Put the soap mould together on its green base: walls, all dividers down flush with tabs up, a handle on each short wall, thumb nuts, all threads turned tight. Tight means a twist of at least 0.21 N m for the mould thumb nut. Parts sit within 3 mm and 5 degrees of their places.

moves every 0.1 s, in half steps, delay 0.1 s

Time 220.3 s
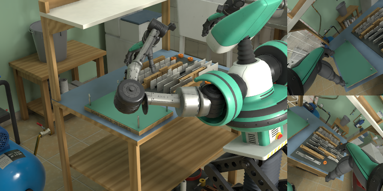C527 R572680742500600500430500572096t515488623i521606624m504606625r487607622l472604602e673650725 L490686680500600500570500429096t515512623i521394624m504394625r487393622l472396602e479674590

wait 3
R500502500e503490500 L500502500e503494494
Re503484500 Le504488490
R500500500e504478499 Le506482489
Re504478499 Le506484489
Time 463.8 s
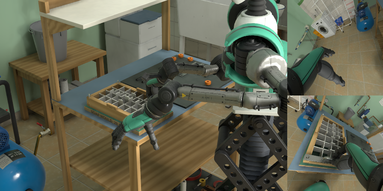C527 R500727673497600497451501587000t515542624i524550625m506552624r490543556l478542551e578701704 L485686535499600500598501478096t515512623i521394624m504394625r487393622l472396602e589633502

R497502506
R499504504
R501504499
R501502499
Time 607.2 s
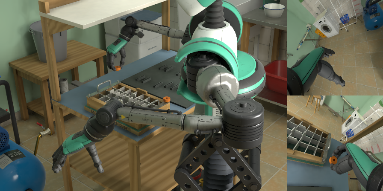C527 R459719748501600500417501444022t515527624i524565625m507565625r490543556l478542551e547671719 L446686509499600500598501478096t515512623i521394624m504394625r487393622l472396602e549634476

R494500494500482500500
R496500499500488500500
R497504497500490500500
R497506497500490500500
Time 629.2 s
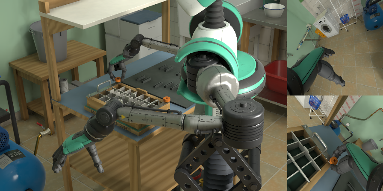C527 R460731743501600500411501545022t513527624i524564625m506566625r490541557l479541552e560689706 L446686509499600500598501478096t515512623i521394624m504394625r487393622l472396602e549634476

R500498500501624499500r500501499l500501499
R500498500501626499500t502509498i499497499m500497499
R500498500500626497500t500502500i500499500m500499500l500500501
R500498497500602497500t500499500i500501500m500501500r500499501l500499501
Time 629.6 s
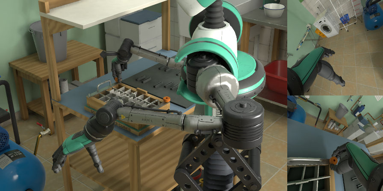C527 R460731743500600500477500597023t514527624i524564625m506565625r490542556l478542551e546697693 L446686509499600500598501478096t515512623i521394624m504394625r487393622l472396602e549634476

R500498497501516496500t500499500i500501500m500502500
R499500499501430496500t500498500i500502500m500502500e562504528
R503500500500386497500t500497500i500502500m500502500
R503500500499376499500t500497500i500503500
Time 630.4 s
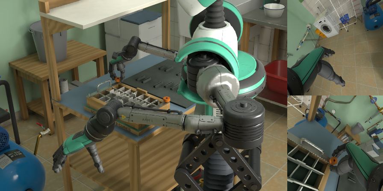C527 R459731743502600501420501560032t514522625i524569626m506570625r490541558l478541552e558692702 L446686509499600500598501478096t515512623i521394624m504394625r487393622l472396602e549634476

R501498501499386501500r500500505l500500504
R500498503499386501500t500502500i500498500m500499500r500500505l500500505
R500498503497384500500t500506500i500494500m500495500r500500504
R499498501497382500500i500494500m500495500
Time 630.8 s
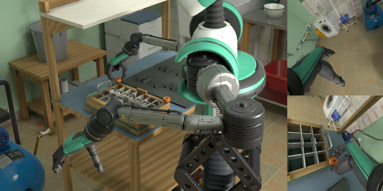C527 R460731743502600502401503483031t515524625i524570626m506569625r490540564l478539558e556682712 L446686509499600500598501478096t515512623i521394624m504394625r487393622l472396602e549634476

R497496500497446503500t500501500i500494500m500495500
R499496499497540503500t499504498i500498499m500499499
R503500500499598501500t499511498i499497499m500498499r500500498l500500498e588536488
R503498497499612501500t501514496i499496498m500497498r500500497l501500497e575550467
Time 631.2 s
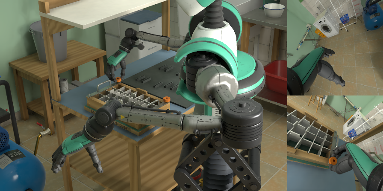C527 R459732743502600501412502452025t515524625i524564626m506564625r490540566l478539560e549679714 L445687509499600500598500478096t515512623i521394624m504394625r487393622l472396602e549634476

R500498497499614501500t503513497i499494498m500495498r500500497e547552456
R499498499500614500500t504511497r500500497l501501497
R497498500500614500500t505510498r500500497e493548448
R499498499500620500500r500500497l501500498
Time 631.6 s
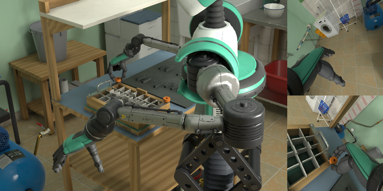C527 R460732743501600501405501530022t514528624i524564625m506565625r490540562l479539556e560688707 L446686509499600499598501478096t515512623i521394624m504394625r487393622l472396602e549634476

R499498499500624500500r500500497l500500498
R499498499501624499500
R497498497500624497500t502507499i499496499m500497499
R497498497500626497500t500501500i500499500m500499500r500500501l500500501
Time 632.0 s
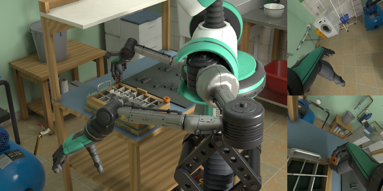C527 R460731743500600500460500592023t515527624i524564625m506564625r490540559l479540554e550697694 L446686509499600500598501478096t515512623i521394624m504394625r487393622l472396602e549634476

R497496497500590497500t499500500i500501500m500501500
R497496497501498496500t500499500i500502500m500502500
R499498499500416497500t501498500i500503500m500502500e574508534
R501500499501380499500t501498500i500503500m500502500
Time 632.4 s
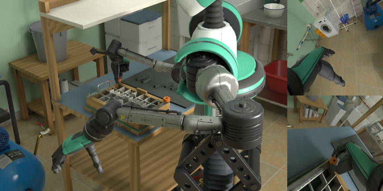C527 R459731743501600501511499599026t514525625i524565625m506567625r490540560l479540554e536697688 L445687509499600500598500478096t515512623i521394624m504394625r487393622l472396602e549634476

R501500499500376500500
R499500499500376500500i500502500r500500501
R499500499500376500500m500501500r500500502l500500502
R499498499499378501500m500501500r500501503l501499503
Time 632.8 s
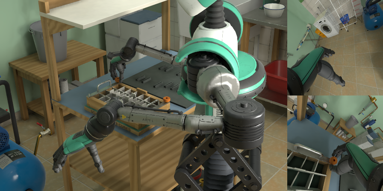C527 R460731743502600501432500573030t515523625i524569625m506569625r490540560l479540554e555695698 L446686509499600500598501478096t515512623i521394624m504394625r487393622l472396602e549634476

R500498500497380500500r500501503
R500498503497384500500i499500500r500500502l500500502
R500498503499384501500t500504500i499497500m500497500r500499503l500500502
R499498501497382503500t500506500i500495500m500495500l500500502
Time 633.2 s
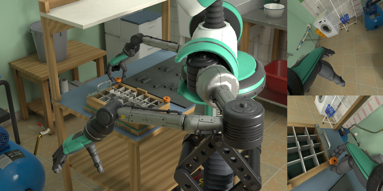C527 R460732743503600502400503498031t515523625i524569625m506569625r491541564l479539558e558685710 L446686509499600500598501478096t515512623i521394624m504394625r487393622l472396602e549634476

R499496499497386503500t500506500i500495500m500495500
R499494499497424503500t499501500i500495500m500495500
R499496499497468500500t499506498i499499499m500499499
R499496499t499511497i499498499m500498498r499501498l500501498
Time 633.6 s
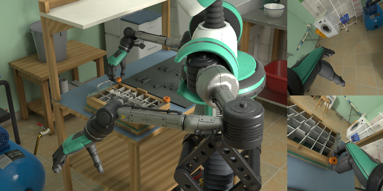C527 R460732743501600502426502432025t517525625i524565626m507565626r491540566l479539559e542677714 L446686509499600500598501478096t515512623i521394624m504394625r487393622l472396602e549634476

Rt499515496i499496499m500496498r500500497l501500497
R499496499500506500500t499516496i500494499m500495498r500500497l501500497
R497498500500548500500t499517495i499493498m499494498r500500497l501500497
R497498500500592500500i499494498r500500497e590540491
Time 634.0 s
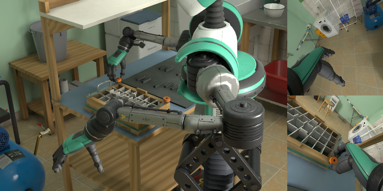C527 R460732743502600501427502431023t517527625i524565625m507565625r490540563l479539557e541676714 L446686509499600499598501478096t515512623i521394624m504394625r487393622l472396602e549634476

R497498500500614503500m499494498r500500497l500500498e596548477
R497498500500620503500r500500497l500500498e569554459
R497498503500620503500t501517495l500500498
R497498503500620500500r500501498l500501498e511552446
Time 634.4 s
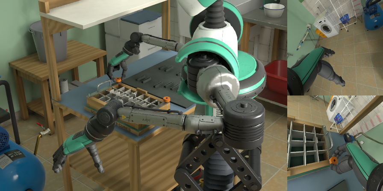C527 R460732743502600501400502497022t514527624i523564625m506565625r491540560l479539554e557686709 L446686509499600500598501478096t515512623i521394624m504394625r487393622l472396602e549634476

R497498503500620500500
R497498503500624500500
R499498501501626499500m500493497r499501499l500501499
R500498503501626499500t502514496i499495499m500494498
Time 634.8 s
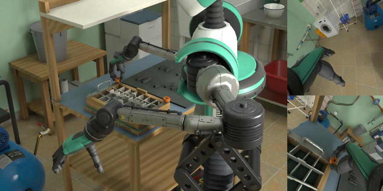C527 R460731743501600499432501573022t514528624i523564625m506565625r491541558l479540552e555696698 L446686509499600500598501478096t515512623i521394624m504394625r487393622l472396602e549634476

R500498503501626499500t501506499i500498500m500497500r500500499
R500496500501620496500t500499500i500501500m500501500r501499501l500499501
R500496500501546496500
R500498500501452499500t500499500i500502500m500502500
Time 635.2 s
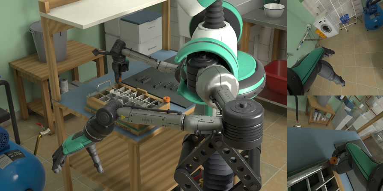C527 R459731743500600500512500599024t514526625i524565625m506566626r490541557l478541552e535697687 L446686509499600500598501478096t515512623i521394624m504394625r487393622l472396602e549634476

R504500501501394499500t500498500i500503500m500502500e599510539
R504500501503378500500t499498500
R501498501501376501500t499498500
R499500499499374501500
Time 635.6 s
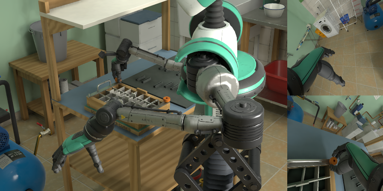C527 R459731743502600501459500591029t515524625i524568625m506569626r491540558l478540552e548698693 L446686509499600500598501478096t515512623i521394624m504394625r487393622l472396602e549633476

R499500499499376501500r500500501l501500501
R500500500499380501500t501501500i500501500r499499502l501499504
R501498501499382501500r499501504l500499503
R500496503497382503500t501502500m500499500r499500505l500499506
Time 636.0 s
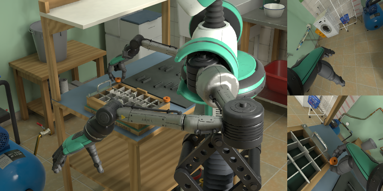C527 R459732743502600501404502527031t514523625i524568625m506569626r491540559l479540554e559689706 L446687509499600500598501478096t515512623i521394624m504394625r487393622l472396602e549634476

R499498501497380503500t500506500i500496500m500495500r500500506
R499498501499378501500t500506500m500495500r500500504
R499496501500438503500t500501500i500495500m500494500
R499496499499532501500t500503499i500499500m500499499
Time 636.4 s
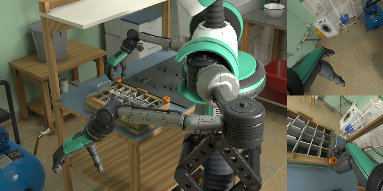C527 R460732743502600502416503446025t515526625i524567625m506565626r490540566l479539560e546679713 L446686509499600500598501478096t515512623i521394624m504394625r487393622l472396602e549634476

R501498499497596500500t499511497i500498499m500498498r500500499l500501499e583540484
R504498499499614501500t501517496i499495499m500496498r500500497l501500497
R501498499499614501500t503518495i499494498m500493497l501500497
R497498497499612501500t505516496i499493498r500500497l501500497e531540463
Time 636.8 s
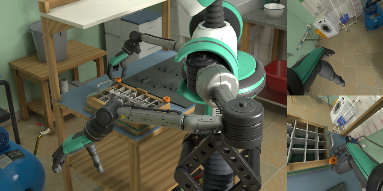C527 R460732744502600501401502488022t513528624i524566625m506564625r490540565l479539559e556684711 L446686509499600500598501478096t515512623i521394624m504394625r487393622l472396602e549633476

R497498497500614500500i499492498m500491497r500500497l501500497
R497498497500620500500t505516496r500500497
R496498499500624500500r500500497l500500498
R496498499500626500500
